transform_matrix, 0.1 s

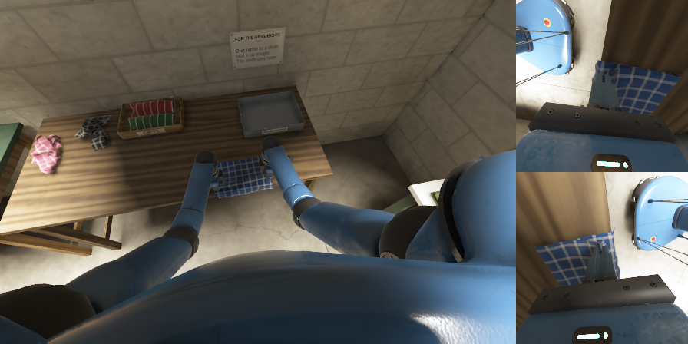R 535 -152 62, -5 0 -100, -100 0 5, 3. L 517 102 61, -5 0 -100, 100 0 -5, 3. Base. Camera 94 -13 928, 47 -9 -88, -19 -98 0
right matrix: -0.001 -0.999 -0.049 0.535 -1.000 0.001 0.002 -0.152 -0.002 0.049 -0.999 0.062; gripper: 0.003
left matrix: 0.004 0.999 -0.054 0.517 1.000 -0.004 0.002 0.102 0.001 -0.054 -0.999 0.061; gripper: 0.003
base: 0.000 0.000 0.000

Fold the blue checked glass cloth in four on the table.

right matrix: -0.001 -0.998 -0.069 0.525 -1.000 0.001 -0.001 -0.153 0.001 0.069 -0.998 0.049; gripper: 0.004
left matrix: 0.004 0.997 -0.072 0.507 1.000 -0.004 0.003 0.103 0.002 -0.072 -0.997 0.049
